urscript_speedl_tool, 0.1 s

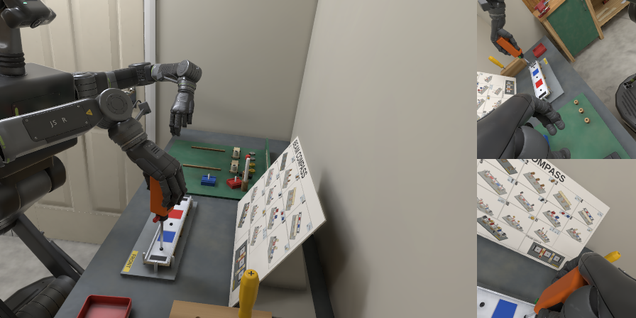R -125 407 624, 3 100 4, 97 -2 -25, 35, tips 21 22 124, 20 73 126, 4 71 125, -13 69 119, -28 68 109. L -176 431 1096, 0 100 -1, 6 1 100, 25, tips 15 -26 125, 24 -67 125, 6 -67 125, -10 -40 66, -21 -39 59. Base. Camera 593, 5 43 90, 99 -11 0

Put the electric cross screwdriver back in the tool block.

speedl(in_tool([0.001, 0.002, -0.009, -0.01, 0.04, -0.10]), a=5) # right
rq_move(202) # right
set_thumb([0.000, 0.000, 0.000]) # right
set_index([0.000, 0.000, 0.000]) # right
set_middle([0.000, 0.000, 0.000]) # right
set_ring([0.000, 0.000, 0.000]) # right
set_little([0.000, 0.000, 0.000]) # right
speedl(in_tool([-0.005, 0.002, 0.003, 0.00, 0.00, 0.00]), a=5) # left
rq_move(188) # left
set_thumb([0.000, 0.000, 0.000]) # left
set_index([0.000, 0.000, 0.000]) # left
set_middle([0.000, 0.000, 0.000]) # left
set_ring([0.000, 0.000, 0.000]) # left
set_little([0.000, 0.000, 0.000]) # left
set_base([0.000, 0.000, 0.00])
